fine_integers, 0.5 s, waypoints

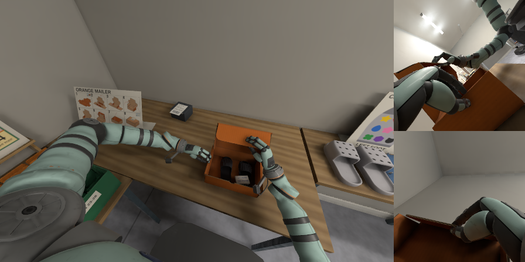R 469 -40 1036, 61 79 -3, 7 -1 100, 0, tips 13 35 103, 16 45 106, 8 50 107. L 420 108 902, 3 -69 -73, -1 73 -69, 10, tips 13 -28 104, 18 -51 105, 3 -51 105. Base. Camera 103 28 1427, 66 25 -71, 33 -94 -2
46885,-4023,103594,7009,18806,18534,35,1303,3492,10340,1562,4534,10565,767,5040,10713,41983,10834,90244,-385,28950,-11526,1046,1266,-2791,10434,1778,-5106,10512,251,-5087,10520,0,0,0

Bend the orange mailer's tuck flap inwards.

46683,-4012,103659,7557,19294,18391,42,1217,3393,10337,1490,4651,10568,763,5054,10721,42174,11013,89089,-579,29175,-11269,0,1236,-2739,10504,1775,-5096,10507,520,-3052,9590,-7,-12,1
